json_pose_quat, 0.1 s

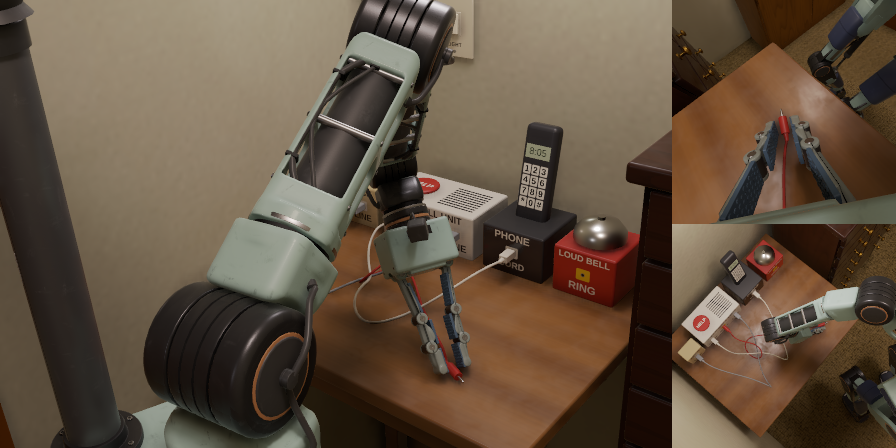R 388 222 24, -6 -61 -79, -100 10 0, 22. Camera -122 -553 707, 37 81 -46, 89 -45 -7
{"arm": {"position": [0.388, 0.222, 0.024], "rotation": [0.238, 0.637, -0.701, 0.216], "gripper": 0.022}}

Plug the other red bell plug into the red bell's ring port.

{"arm": {"gripper": 0.012}}
